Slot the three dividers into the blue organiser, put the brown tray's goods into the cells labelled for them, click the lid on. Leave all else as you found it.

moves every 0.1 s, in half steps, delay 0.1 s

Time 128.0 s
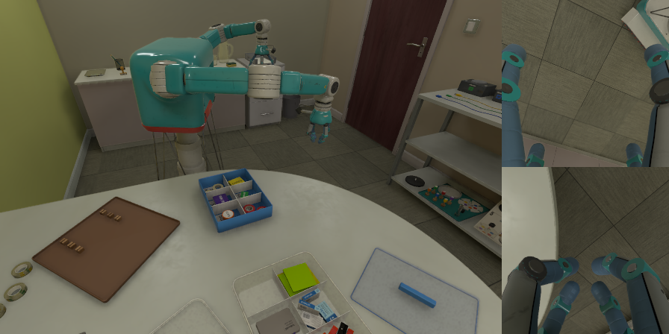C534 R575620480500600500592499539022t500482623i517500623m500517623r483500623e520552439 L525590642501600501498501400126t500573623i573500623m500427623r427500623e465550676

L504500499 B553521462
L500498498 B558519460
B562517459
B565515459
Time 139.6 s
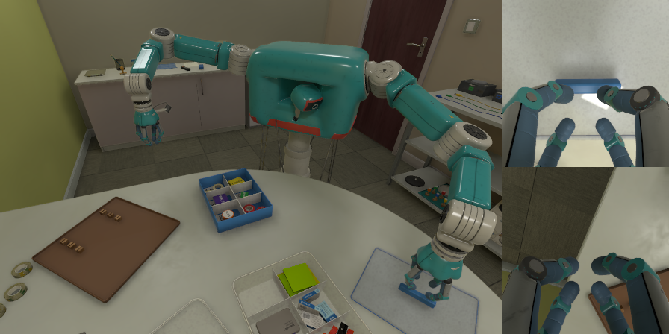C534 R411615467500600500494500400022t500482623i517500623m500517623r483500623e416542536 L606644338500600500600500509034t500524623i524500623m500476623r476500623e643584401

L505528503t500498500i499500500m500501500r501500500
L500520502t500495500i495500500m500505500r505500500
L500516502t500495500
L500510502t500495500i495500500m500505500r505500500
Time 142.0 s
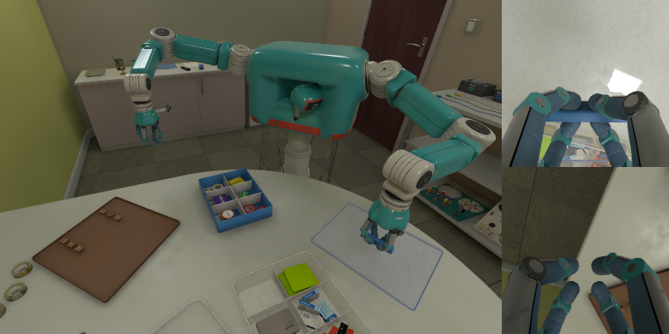C534 R411615467500600500494500400022t500482623i517500623m500517623r483500623e416542537 L577626362500600500600500496016t500514622i515500622m500484622r484500622e638580398

L400496579502510502500
L400496579502512502500e429512490
L400496579500512500500
L400496579500512500500
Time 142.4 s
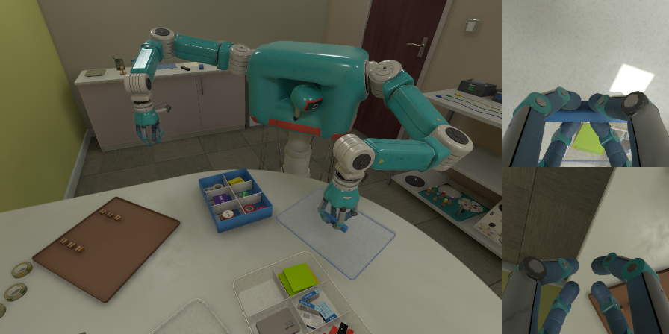C534 R411615467500600500494500400022t500482623i517500623m500517623r483500623e416542537 L555626378500600500599500488016t500514622i515500622m500484622r484500622e622583396

L399496581500512500500
L400496579500512502500
L400496579500512502500
L400496579500512500500
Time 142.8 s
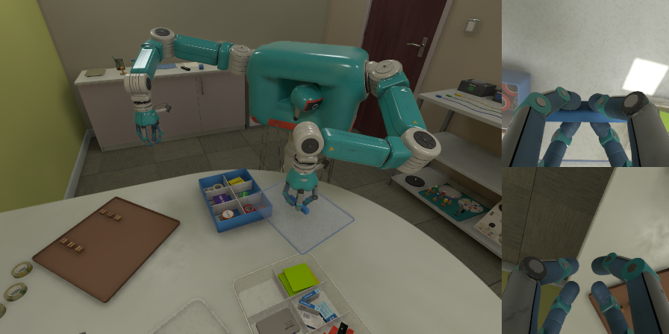C534 R411615467500600500494500400022t500482623i517500623m500517623r483500623e416542537 L533626395500600500598500479016t500514622i515500622m500484622r484500622e602585398

L400496579500512500500
L400494579500510502500
L401498581500510502500
L401504581500512500500
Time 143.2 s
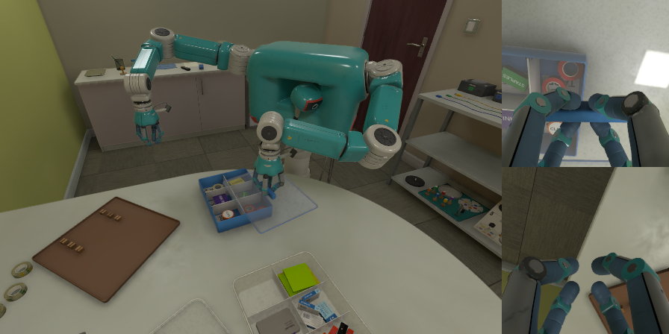C534 R411615467500600500494500400022t500482623i517500623m500517623r483500623e416542537 L511626412500600500596500471016t500514622i515500622m500484622r484500622e580584406

L404514576500512500500
L409524571500510502500
L429526557500510502500
L452520539t500473480i461499465m500540463
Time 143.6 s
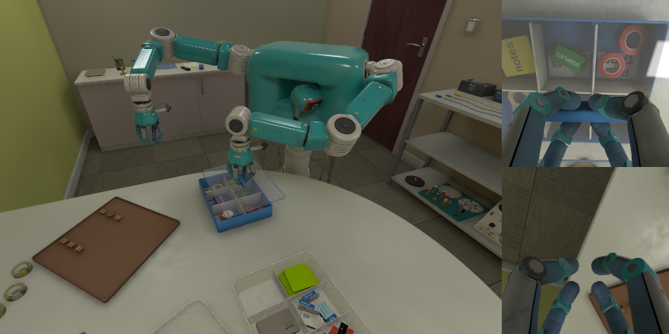C534 R411615467500600500494500400022t500482623i517500623m500517623r483500623e416542537 L491630428500600501593500463016t500514622i515500622m500484622r484500622e561583420

L477510518498502502500
L493504507
L500498502
hold
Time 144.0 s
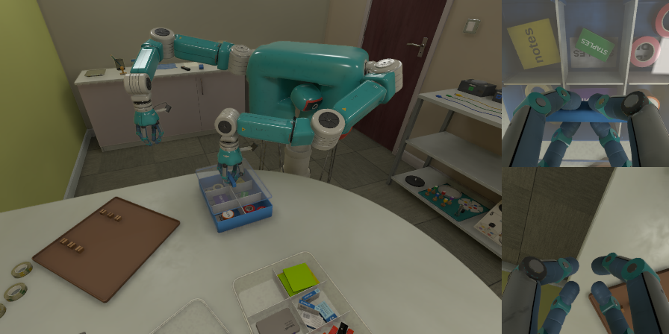C534 R411615467500600500494500400022t500482623i517500623m500517623r483500623e416542537 L486633432500600500592500461016t500514622i515500622m500484622r484500622e559583423

hold
L504504497
L507516493
L508524490498498502500
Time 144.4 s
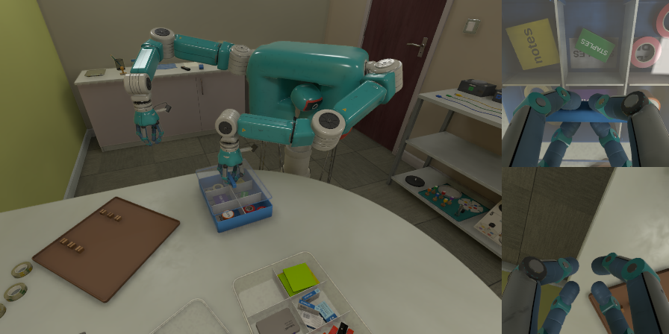C534 R411615467500600500494500400022t500482623i517500623m500517623r483500623e416542537 L487634431500600500592500461016t500514622i515500622m500484622r484500622e559583423

L508524490
L507520493498498502500
L504516499i461499464m499540462r540499463
L500512502i461499464m499540462r540499463
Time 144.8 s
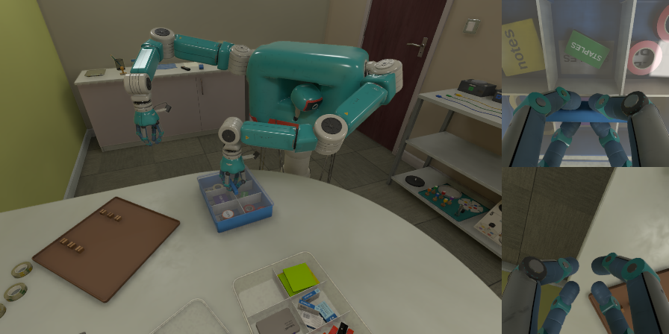C534 R411615467500600500494500400022t500482623i517500623m500517623r483500623e416542537 L488640429498600499593502462016t500514622i515500622m500484622r484500622e561587422

L500510502i461499464m499540462r540499463
L500510502i461499464m499540462r540499463
L500510502i461499464m499540462r540499463
L502512502i461499464m499540462r540499463
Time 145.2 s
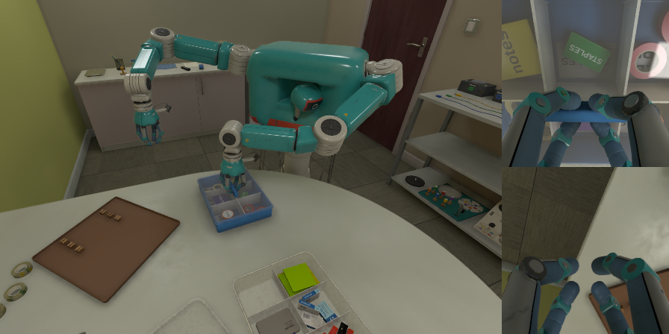C534 R411615467500600500494500400022t500482623i517500623m500517623r483500623e416542537 L488642429498600499593502462016t500514622i515500622m500484622r484500622e561588423

L502516502t500473481i461499465m499540463r540499463
L502518502i461499465m499540463r540499463
L502520502t500472478m500539464r539500464
L502522502
L502524502
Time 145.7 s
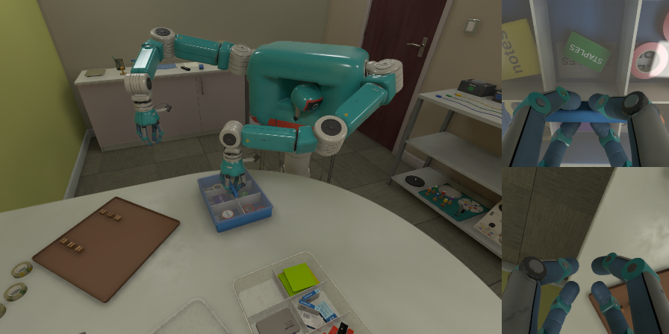C534 R411615467500600499494499400022t500482623i517500623m500517623r483500623e416542537 L488642429497600499593502462016t500514621i515500622m500484622r484500622e561588423

R498498498
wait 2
L502514502
L502504502
L502492502
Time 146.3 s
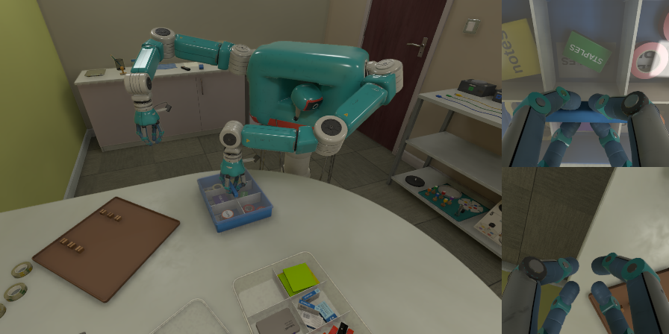C534 R411615467500600500494500400022t500482623i517500623m500517623r483500623e416542536 L488642429497600499593502462016t500514621i515500622m500484622r484500622e561588423

L504484501
L502482502
hold
hold
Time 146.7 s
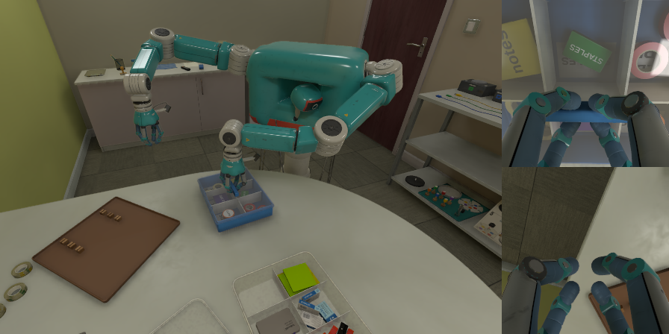C534 R411615467500600500494500400022t500482623i517500623m500517623r483500623e416542537 L488641429498600499593502462016t500514621i515500622m500484622r484500622e561587422

hold
L500496500t500478485i468500476m500533475r533500476
L500500502t500492496i487500494m500513494r513500494
L500502502t500501500i501500500m500499500r499500500
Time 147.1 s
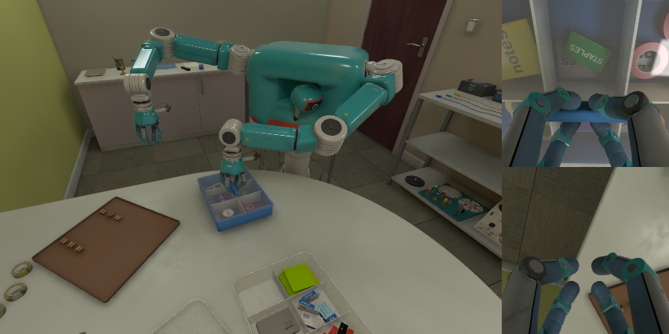C534 R411615467500600500494500400022t500482623i517500623m500517623r483500623e416542537 L488641429498600499593501462016t500514622i515500622m500484622r484500622e561587423

L502500502t500502500i502500500m500498500r498500500
Lt500503500i503500500m500497500r497500500
L502498502t500503499i504500499m500496499r497500499
Lt500507500i507500500m500493500r494500500
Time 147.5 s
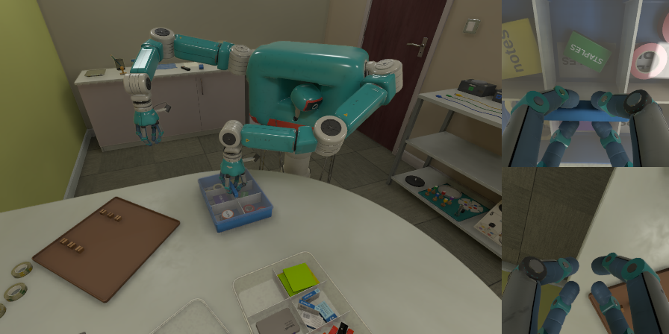C534 R411615467500600500494500400022t500482623i517500623m500517623r483500623e416542537 L488642429498600499593502462022t500517622i517500623m500482623r482500623e561588423

Lt500508500i508500500m500493500r493500500
L500496500t500505501i505500501m500496501r495500501
L500488500
L500474502
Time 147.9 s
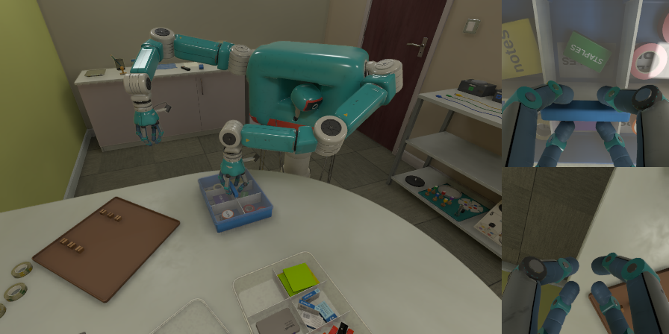C534 R411615467500600500494500400022t500482623i517500623m500517623r483500623e416542536 L488642429498600499593502462036t500524622i524500622m500475623r475500623e561588423

L502456502e498476488
L502440500r501500500
L500424500
L500414500
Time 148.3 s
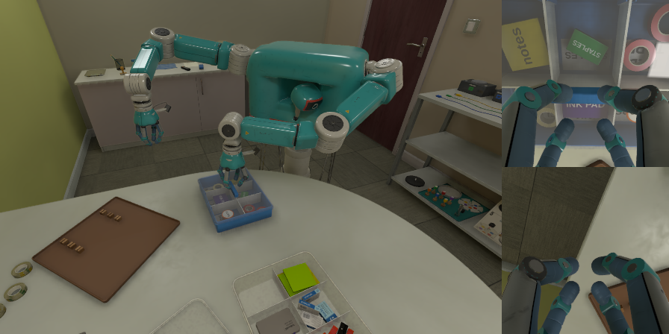C534 R411615467500600500494500400022t500482623i517500623m500517623r483500623e416542536 L488634429498600499593502462036t500524623i525500623m500475623r475500623e561583421

L500424500
L500444502
L500468502
L500486500
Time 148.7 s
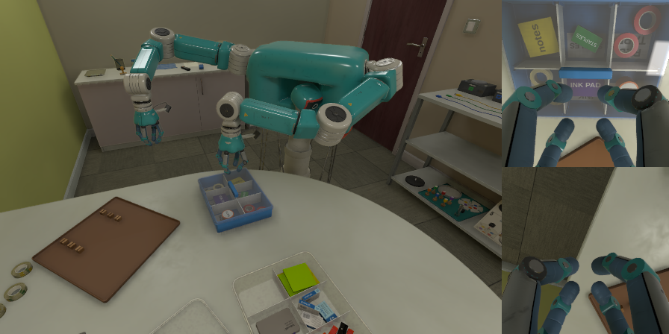C534 R411615467500600500494500400022t500482623i517500623m500517623r483500623e416542536 L488618430498600499593502462036t500524623i525500623m500475623r476500623e560575419

hold
hold
L502498502
hold
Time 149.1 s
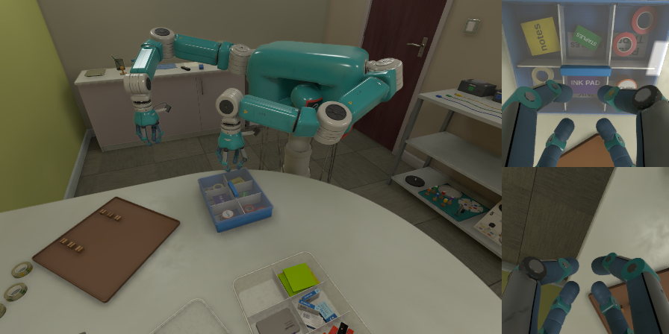C534 R411615467500600500494500400022t500482623i517500623m500517623r483500623e416542536 L488617429498600499593502462036t500524623i525500623m500475623r476500623e560575419

hold
hold
hold
hold
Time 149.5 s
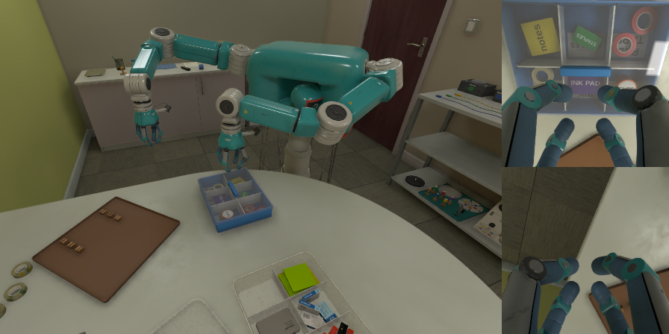C534 R411615467500600500494500400022t500482623i517500623m500517623r483500623e416542536 L488617429498600499593502462036t500524623i525500623m500475623r476500623e560575419

hold
hold
hold
hold
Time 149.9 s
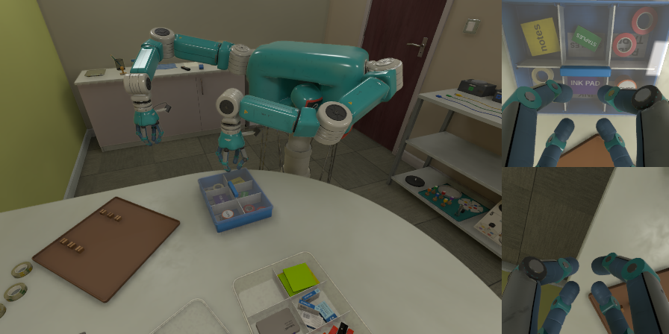C534 R411615467500600500494500400022t500482623i517500623m500517623r483500623e416542536 L488617429498600499593502462036t500524623i525500623m500475623r476500623e560575419

hold
hold
hold
hold
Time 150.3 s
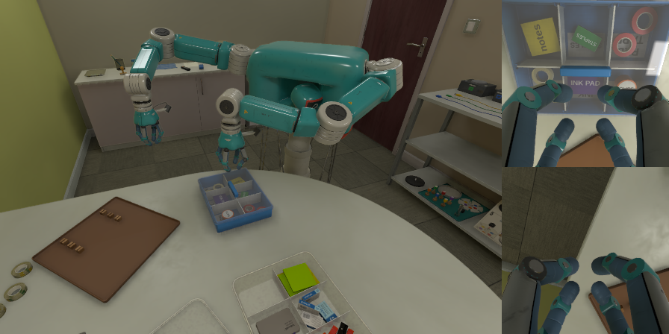C534 R411615467500600500494500400022t500482623i517500623m500517623r483500623e416542536 L488617429498600499593502462036t500524623i525500623m500475623r476500623e560575419

hold
hold
hold
hold
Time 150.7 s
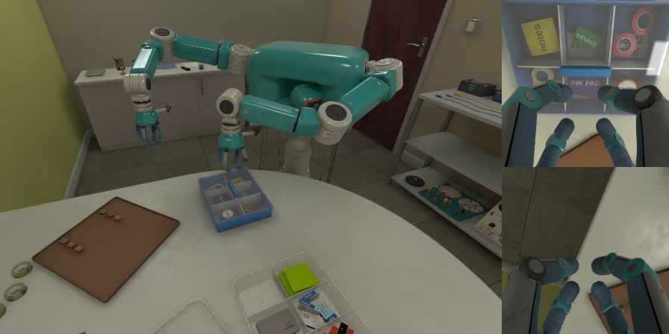C534 R411615467500600500494500400022t500482623i517500623m500517623r483500623e416542536 L488617429498600499593502462036t500524623i525500623m500475623r476500623e560575419

done
